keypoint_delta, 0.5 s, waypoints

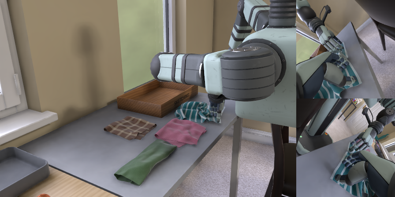R 318 464 1196, -3 100 -2, -42 -3 -91, 35, tips 13 16 104, 18 63 105, 3 63 105, -10 64 102. L 271 466 1070, 0 100 3, -18 3 -98, 35, tips 13 -15 105, 18 -63 106, 3 -63 105, -10 -64 103. Base. Camera 1223, -1 33 94, 100 4 0

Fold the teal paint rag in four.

R500505500498499496502500504t500500500i500500500m500500500r500501500 L500505499502501506500501497t500500500i500500500m500500500r500500500 B500500500
